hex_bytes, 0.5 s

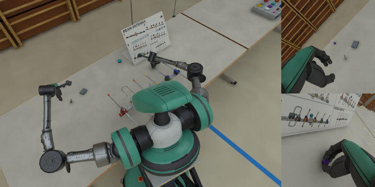R 88 1140 1107, 1 100 0, 32 0 95, 12, tips 15 34 124, 24 61 126, 6 60 125, -10 40 59, -21 40 54. L -494 920 652, 1 100 0, 47 0 -88, 28, tips 15 -25 124, 23 -68 126, 6 -69 125, -10 -40 66, -21 -39 59. Base. Camera 1157, -1 81 59, 100 2 0

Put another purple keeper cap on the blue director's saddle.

77273A49D7FF802882FFF8008008008008008008008008007FB8107E37F98127E6800800800800800800B46800800800800800800800800800800800800800800800800800800
